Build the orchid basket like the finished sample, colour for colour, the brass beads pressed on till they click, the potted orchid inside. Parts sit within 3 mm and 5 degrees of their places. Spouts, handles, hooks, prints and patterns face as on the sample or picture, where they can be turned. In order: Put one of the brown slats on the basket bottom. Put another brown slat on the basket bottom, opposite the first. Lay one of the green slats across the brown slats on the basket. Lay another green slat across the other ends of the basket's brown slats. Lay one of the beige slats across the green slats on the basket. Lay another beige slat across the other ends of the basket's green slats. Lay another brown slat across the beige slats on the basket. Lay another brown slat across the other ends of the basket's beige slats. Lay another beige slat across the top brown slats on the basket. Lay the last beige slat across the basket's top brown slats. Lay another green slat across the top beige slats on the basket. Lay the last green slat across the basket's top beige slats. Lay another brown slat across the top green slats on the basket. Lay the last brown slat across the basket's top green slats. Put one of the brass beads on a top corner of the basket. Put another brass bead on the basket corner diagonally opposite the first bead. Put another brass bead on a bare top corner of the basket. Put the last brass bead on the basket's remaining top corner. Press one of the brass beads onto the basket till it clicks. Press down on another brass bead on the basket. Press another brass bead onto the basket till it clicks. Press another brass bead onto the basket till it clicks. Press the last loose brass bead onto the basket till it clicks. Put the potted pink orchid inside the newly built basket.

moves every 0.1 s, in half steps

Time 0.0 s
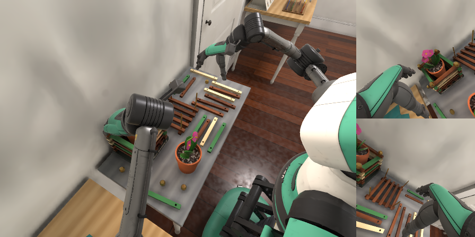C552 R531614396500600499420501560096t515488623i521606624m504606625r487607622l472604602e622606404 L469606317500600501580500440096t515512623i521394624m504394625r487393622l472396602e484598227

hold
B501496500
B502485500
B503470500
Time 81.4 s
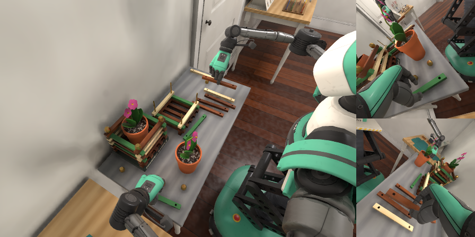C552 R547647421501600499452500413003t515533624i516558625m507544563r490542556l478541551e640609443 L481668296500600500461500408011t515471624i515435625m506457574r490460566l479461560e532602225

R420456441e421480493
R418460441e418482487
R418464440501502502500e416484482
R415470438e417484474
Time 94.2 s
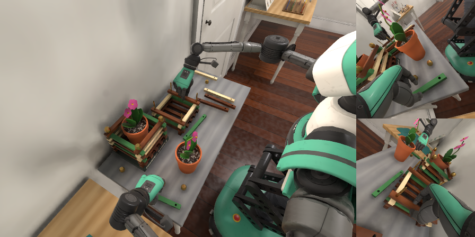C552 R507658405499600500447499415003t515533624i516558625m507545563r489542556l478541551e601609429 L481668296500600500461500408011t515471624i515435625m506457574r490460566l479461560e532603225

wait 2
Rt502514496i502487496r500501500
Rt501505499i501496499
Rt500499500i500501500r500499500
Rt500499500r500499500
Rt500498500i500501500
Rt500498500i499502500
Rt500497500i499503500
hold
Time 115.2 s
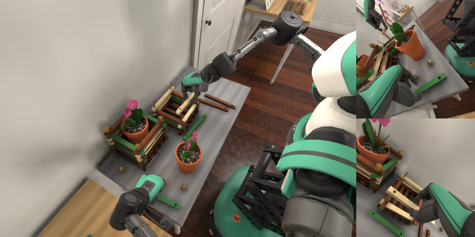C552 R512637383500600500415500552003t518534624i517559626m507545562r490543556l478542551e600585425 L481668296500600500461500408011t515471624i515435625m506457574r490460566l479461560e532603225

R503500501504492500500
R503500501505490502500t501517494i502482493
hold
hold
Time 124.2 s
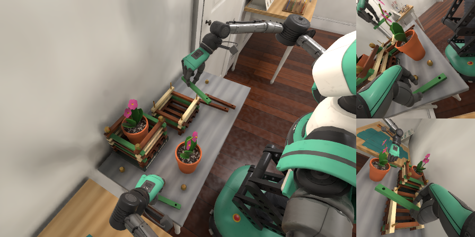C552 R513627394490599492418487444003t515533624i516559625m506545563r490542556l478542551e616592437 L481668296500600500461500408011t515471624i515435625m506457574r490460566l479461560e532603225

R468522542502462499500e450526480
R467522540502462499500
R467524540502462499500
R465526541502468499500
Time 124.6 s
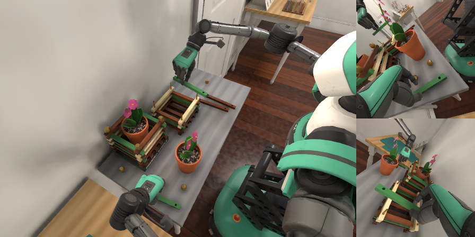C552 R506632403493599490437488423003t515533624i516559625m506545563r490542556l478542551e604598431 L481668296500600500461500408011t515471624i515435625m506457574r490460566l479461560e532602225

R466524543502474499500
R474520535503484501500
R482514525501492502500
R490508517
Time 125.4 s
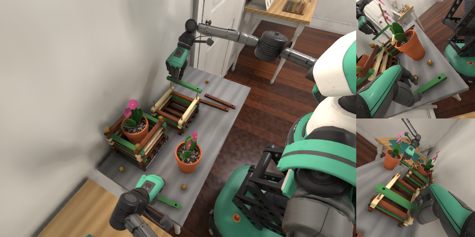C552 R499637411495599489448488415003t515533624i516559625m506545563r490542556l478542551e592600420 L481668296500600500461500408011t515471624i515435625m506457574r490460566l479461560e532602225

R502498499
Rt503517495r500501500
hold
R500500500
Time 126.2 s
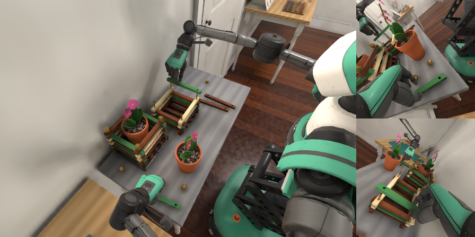C552 R499639410497599487448487416003t516533624i516559625m506545563r490543556l478542551e590601418 L480668296500600500461500408011t515471624i515435625m506457574r490460566l479461560e532602225

R500518500
R500522500
R502534499
R502544499
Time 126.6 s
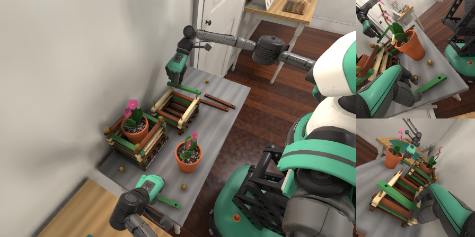C552 R499644410497599487448487416003t515533624i516559625m506545563r490543556l478542551e590604418 L481668296500600500461500408011t515471624i515435625m506457574r490460566l479461560e532602225

R502544499
R500540500
R498526501t502517494i503483494
Rt500510496
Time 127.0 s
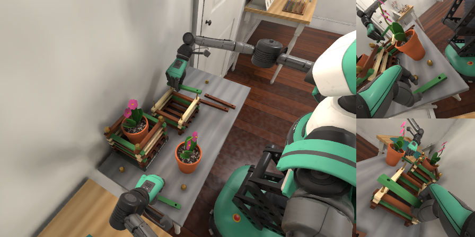C552 R499651410498599487448487416000t517541622i517551623m506545563r490543556l478542551e590607418 L480668296500600500461500408011t515471624i515435625m506457574r490460566l479461560e532602225

R502498499t500511496
Rt498498502i499503502m500499511r500497510l501497508
Rt499491502i498511503m500499508r500498507l501498506
Rt499487502i497518502
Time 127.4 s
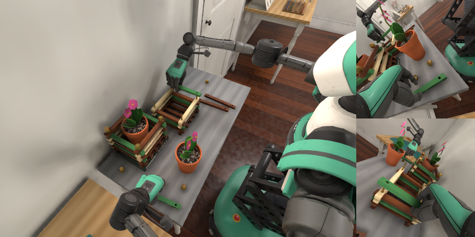C552 R499650410497599487448487416000t515536624i516557625m507543571r490541563l479540557e590607418 L481668296500600500461500408011t515471624i515435625m506457574r490460566l479461560e532602225

Rm500500503r500500502l500500502
Rt500494500i499506500m500500502r500500502
Rm500500502r500500502
Ri500498500m500500502r500500502l501500501
hold
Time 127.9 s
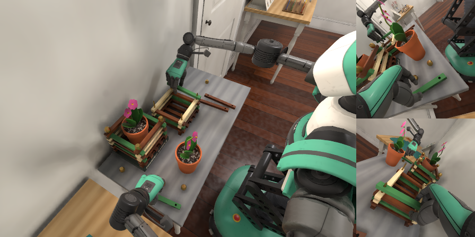C552 R499650410497599487448487416012t515528624i515567626m507543574r490541566l479539559e590607418 L481668296500600500461500408011t515471624i515435625m506457574r490460566l479461560e532602225

hold
Ri500499500
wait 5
R502490499
R502480499
R502474499e502482504
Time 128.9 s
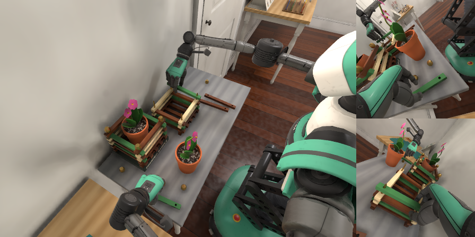C552 R499649410497599487448487416012t515528624i515566626m507543575r490541566l479540559e590606419 L481668296500600500461500408011t515471624i515435625m506457574r490460566l479461560e532602225

R502478499
hold
R502496499
hold
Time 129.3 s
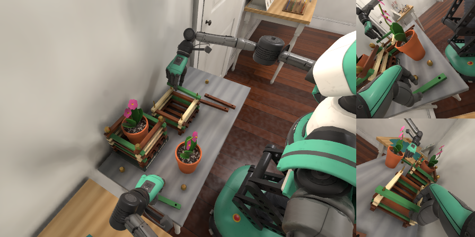C552 R499646410497599487448487416012t515528624i515566626m507543575r490541566l479540559e591604419 L481668296500600500461500408011t515471624i515435625m506457574r490460566l479461560e532602225

hold
Rt500503500i501495500
Rt500505500i501493500
Ri501493500
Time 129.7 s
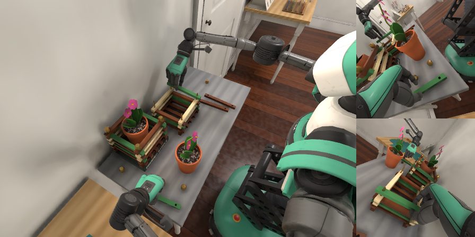C552 R499646410497599487448487416006t515531624i516561626m507543575r490541566l479540559e591604419 L481668296500600500461500408011t515471624i515435625m506457574r490460566l479461560e532602225

Rt500504500i501493500
Rt500501500i500497499
Rt501506498i501493497m500500498r500500499l500500499
Rt501511497i502490496m500500497r500500497l500500497
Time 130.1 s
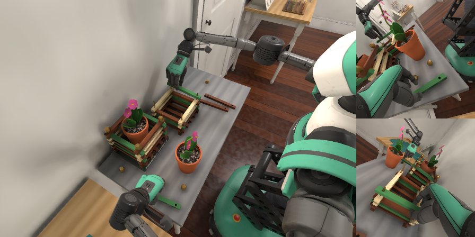C552 R499646410497599487448487416005t515531625i516559626m507543574r490541566l479540559e591604419 L481668296500600500461500408011t515471624i515435625m506457574r490460566l479461560e532602225

Rt501513496i502489496
Rm500500497r500500497
Rm500500497r500500497l501501498
Rm500500497l501501498
Rm500500497r500500497l501501498
R500500500m500500497l500500498
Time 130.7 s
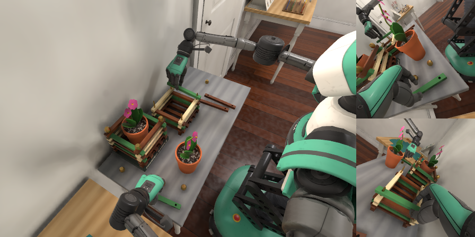C552 R499646410497599487448487416003t515532624i516558625m507544569r490541561l479541555e591604419 L481668296500600500461500408011t515471624i515435625m506457574r490460566l479461560e532602225

R500508500m500500497r500501497l500500498
R500518500
R500522500m500500497r500501497l500501498
R500522500
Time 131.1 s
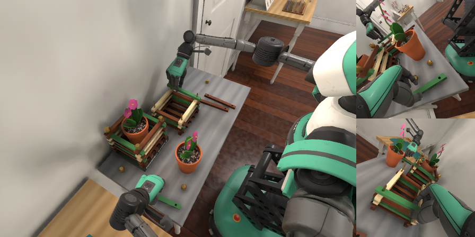C552 R499649410497599487448487416003t515532624i516558625m507544566r490541558l479541553e591606419 L481668296500600500461500408011t515471624i515435625m506457574r490460566l479461560e532602225

hold
R500504500m500501498r500501499
hold
hold
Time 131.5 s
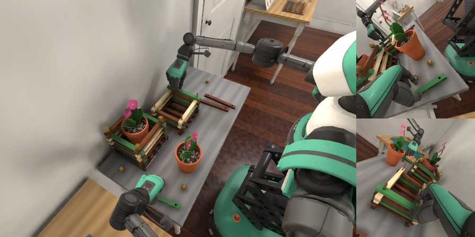C552 R499651410497599487448487416004t515532624i516558625m507545563r490542556l478542551e590607419 L481668296500600500461500408011t515471624i515435625m506457574r490460566l479461560e532602225

Rt501509498i501492498 L500490500
Rt500503499i500497499 L500480500
Rt500499500i500501500m500500501
R500496500t500499500 L502496499
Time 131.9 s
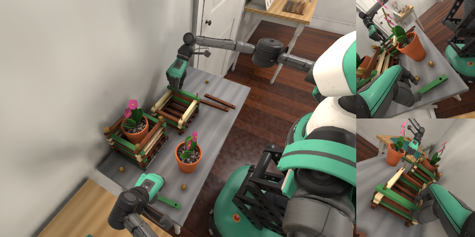C552 R499651410497599487448487416006t515531624i516560626m507545563r490542556l478542551e590607419 L481665296500600500461500408011t515471624i515435625m506457574r490460566l479461560e532602225

R500488500t500498500i500502500 L502510499
R504476500t500498500i500502500 L500516500
R517466499t500496500i499504500 L500514500
R536464498502498499500t500498500i499504500m500500502r500499502l500499502
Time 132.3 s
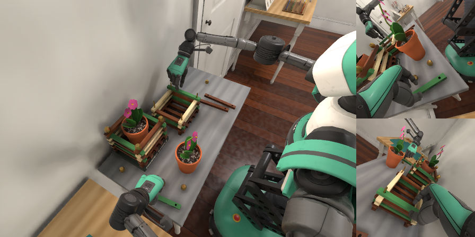C552 R500646410497599487448487416009t515529624i516562626m507545564r490542556l478542551e592605421 L480668296500600500461500408011t515471624i515435625m506457574r490460566l479461560e532602225

R562476497504496498500m500501504r500497503l500499504e568490558
R584494497506496498500i500502500m499499506r500498506l500499503e589494566
R596510496506496498500m499500504r500499504l501498503e598502562
R600522494506496498500m500498505r500500503l501498503e598506552
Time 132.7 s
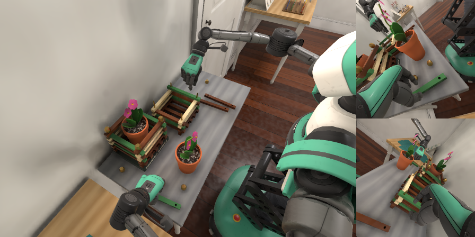C552 R519645410499600492450492414012t515528624i515566626m506544569r490540562l479539556e609604434 L481668296500600500461500408011t515471624i515435625m506457574r490460566l479461560e532603225

R598532495506494498500m500499504r500500502
R596540496507494497500m500499504r500500502
R585550496507494497500r500500502l500500502
R570558496506496498500m500501502r500500502
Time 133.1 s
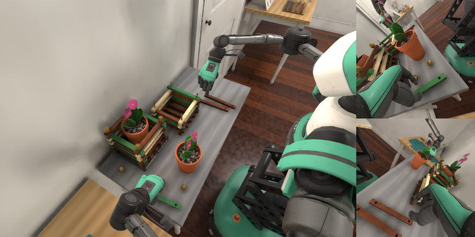C552 R537654410500600497454497411012t515528624i515566626m506543573r490540564l479538558e627606441 L481668296500600500461500408011t515471624i515435625m506457574r490460566l479461560e532602225

R549566498506496498500e543516508
R532568499r500500502l500501501e523514503
R515556500
R506538499
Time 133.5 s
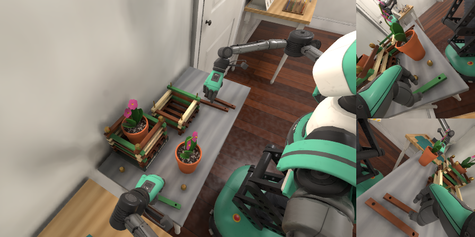C552 R543667410500600499455499411012t515528624i515566626m506544574r490540566l479539560e634610442 L481668296500600500461500408011t515471624i515435625m506457574r490460566l479461560e532602225

R502518499
hold
R500500500
hold
L500502500
R500498500 L500514500
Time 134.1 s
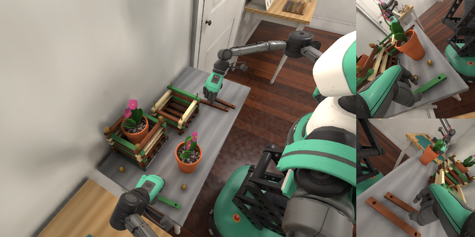C552 R544668410501600499455499411012t515528624i515566626m506544574r490540566l479539560e634611442 L481668296500600500461500408011t515471624i515435625m506457574r490460566l479461560e532602225

L500528500
L502532499
L502528499
L502516499
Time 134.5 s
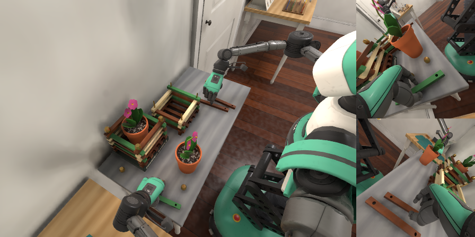C552 R544668410501600499455499411012t515528624i515566626m506544574r490540566l479539560e634611442 L481674296500600500461500408010t515472624i515435625m506457574r490460566l479461560e531604226

hold
L500502500
hold
Lt500496500i500502500
Lt500494500i500504500
hold
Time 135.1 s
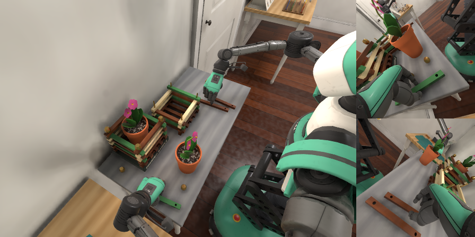C552 R544668410500600499455499411012t515528624i515566626m506544574r490540566l479539560e634611442 L481674296500600500461500408007t515468625i515437625m506457574r490460566l479461560e531604226

Lt500494500i500505500
Lt500494500i501505500
Lt500498499i500502499
Lt501492497i502508497m500500499r500500498l500500499
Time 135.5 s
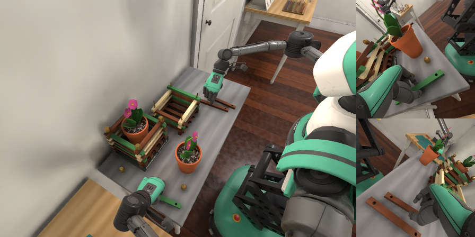C552 R544668410500600499455499411012t515528624i515566626m506544574r490540566l479539560e634611442 L481674296500600500461500408004t515466625i515438626m506457574r490460566l479461559e531604226

Lt502485494i503515494m500500497r500500497l500500497
Lt502481493i503519493
Lm500500497r500500497
L501500497m500500497r500500497l501499498
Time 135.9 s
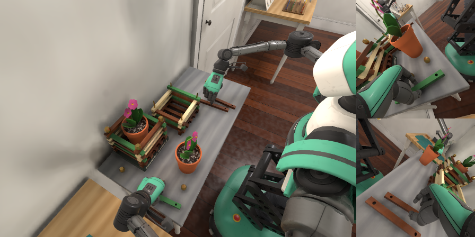C552 R544668410500600499455499411012t515528624i515566626m506544574r490540566l479539560e634611442 L481674296500600500461500408002t515465624i516440625m506457571r490460563l479461557e531604226

L499490498i503517494m500500497l501499498
L499476498m500500497r500500497l501499498
L500456500500496500500m500500497r500500497l500500498
L501440502500492500500
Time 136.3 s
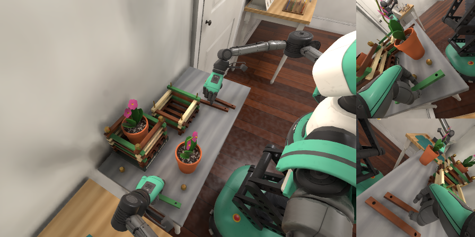C552 R543668410501600499455499411012t515528624i515566626m506544574r490540566l479539560e634611442 L481668296500600500463500407002t515465624i516439625m506456567r490460560l479460554e532603225

L501428502500482500500m500500497r500499497l500500498
L500426500500472500500e527488477
L500432500502464499500m500500497l500499498e532486478
L500442500502462499500
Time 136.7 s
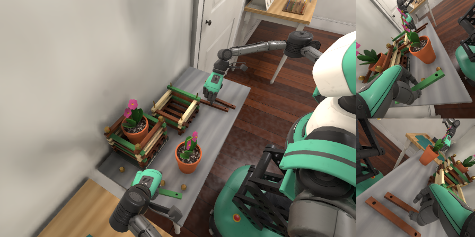C552 R544668410501600499455499411012t515528624i515566626m506544574r490540566l479539560e634611442 L481653296500600500483500401002t515465624i516439625m507456564r490459557l479459552e537599222

L500452500500462500500m500499498r499499499
L499452503500462500500
L502454504500462500500
L502454506500462500500r500498499
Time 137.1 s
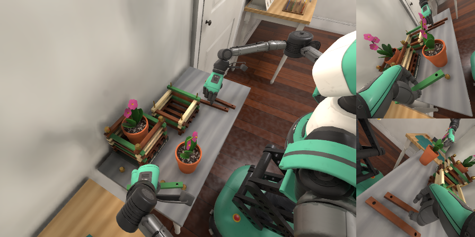C552 R544668410501600499455499411012t515528624i515566626m506544574r490540566l479539560e634611442 L481644297500600500511500401002t515465624i516439625m507455563r490458556l478459551e543596218

L501456508500462500500
L501456513500462500500
L501458517500462500500
L501460523500462500500
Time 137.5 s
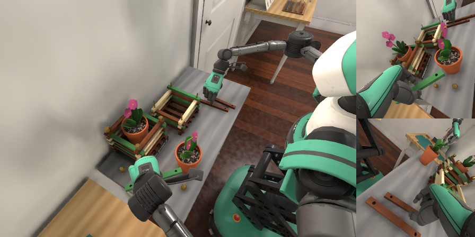C552 R544668410501600499455499411012t515528624i515566626m506544574r490540566l479539560e634611442 L481635299500600500538500407002t515465624i516439625m507455563r490457556l478459551e547593217

L504466529500462500500
L505470533500462500500
L505474537502462499500
L504478540502460499500
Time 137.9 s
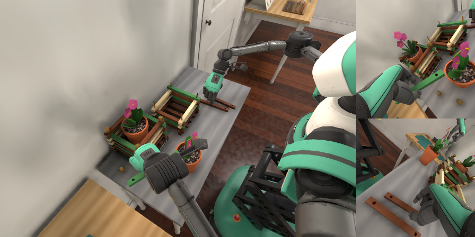C552 R544668410501600499455499411012t515528624i515566626m506544574r490540566l479539560e634611442 L482629307500600501562501421002t515465624i516439625m507455563r490457556l478459551e545592218

L503484542500460500500
L504488544500462500500
L506492545500462500500
L505494541501464502500
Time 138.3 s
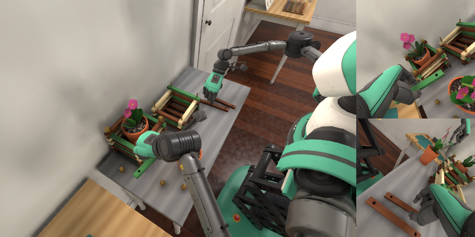C552 R544668410501600499455499411012t515528624i515566626m506544574r490540566l479539560e634611442 L482626316500600501581501442002t515465624i516439625m507455563r490457556l478459551e536596223

L503496527501476502500
hold
hold
hold
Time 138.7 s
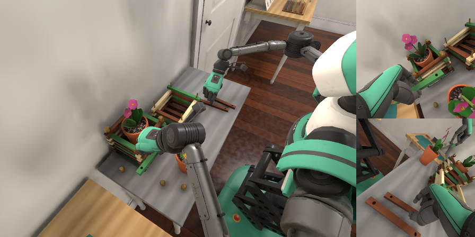C552 R544668410501600499455499411012t515528624i515566626m506544574r490540566l479539560e634611442 L482626318499600501585501448002t515465624i516439625m507455563r490457556l478459551e531600226

hold
L502500521499484498500
L506500539499468498500
L505500548500462500500e438544570
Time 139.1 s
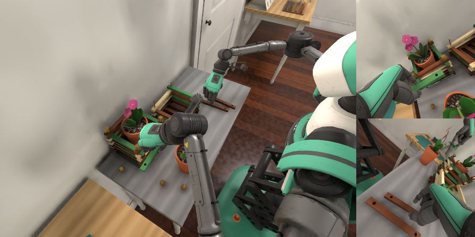C552 R544668410501600499455499411012t515528624i515566626m506544574r490540566l479539560e634611442 L483626323500600501592500461002t515465624i516439625m507455563r490457556l478459551e525604232

L504498546499462503500e443536576
L504498546499462503500e447532584
L507500547500462500500
L507500547500462500500
